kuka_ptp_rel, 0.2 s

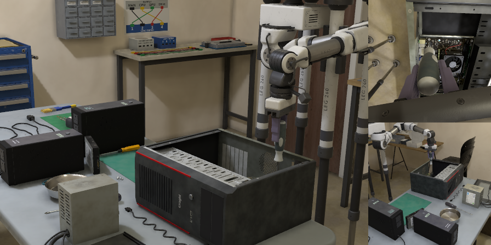R joints -95 107 94 110 75 80 -115, 597 301 244, 0 0 -100, 98 22 0, 31. Torso joints 675. Base. Camera 1837 1256 731, -64 -71 -28, -75 67 1

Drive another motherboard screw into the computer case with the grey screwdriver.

PTP_REL {A1 0.37, A2 2.38, A3 1.83, A4 -0.25, A5 -1.91, A6 -2.40, A7 -23.86}
GRIP(21.6)
